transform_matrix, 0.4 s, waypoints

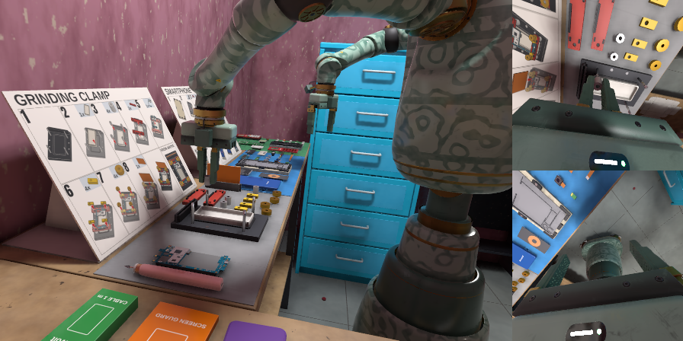R 446 -44 149, 0 0 -100, 0 -100 0, 110. L 362 507 87, 0 0 -100, -84 -54 0, 14. Base. Camera -208 950 310, 67 -70 -27, -71 -70 7
right matrix: 1.000 0.000 -0.001 0.446 0.000 -1.000 0.000 -0.044 -0.001 0.000 -1.000 0.149; gripper: 0.110
left matrix: 0.543 -0.840 -0.003 0.362 -0.840 -0.543 0.002 0.507 -0.003 0.002 -1.000 0.087; gripper: 0.014
base: 0.000 0.000 0.000

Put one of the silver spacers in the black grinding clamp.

left matrix: 0.538 -0.843 -0.004 0.362 -0.843 -0.538 0.003 0.509 -0.005 0.001 -1.000 0.079; gripper: 0.010
